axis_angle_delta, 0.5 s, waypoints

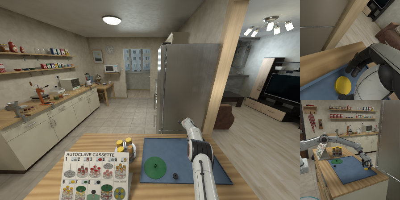R 858 -283 45, -1 0 -100, 49 -87 0, 59, tips 21 26 177, 34 106 178, 9 107 178, -14 57 93, -31 56 85. Base. Camera 36 155 819, 93 0 -37, 0 -100 0

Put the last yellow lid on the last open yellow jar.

position: 0.0 0.0 -1.9; rotation: -0.69 -0.70 0.19 0.1; gripper: 4.6; thumb: 0.0 0.6 0.0; index: 0.0 -0.7 0.0; middle: 0.0 -0.7 0.0; ring: 0.0 0.0 0.0; little: 0.0 0.0 -0.1
base: 0.0 0.0 0.0
